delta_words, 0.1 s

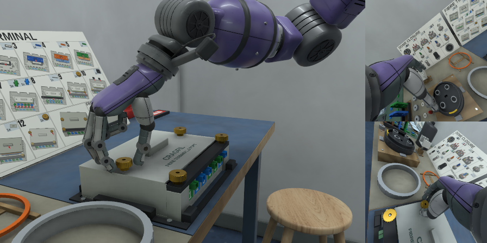R -88 172 443, 0 100 2, -92 1 -38, 26, tips 15 26 124, 24 67 125, 7 67 125, -10 40 60. L -211 -10 151, 0 100 0, 91 0 -42, 96, tips 15 12 123, 21 -106 124, 4 -106 125, -13 -107 122. Base. Camera 245, 0 25 97, 100 1 0

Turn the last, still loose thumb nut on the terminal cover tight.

R left 1 away 1 tipnear 1 ccw 29 open 1t500500500i500501500m500500500r500499505 L right 0 B500500500
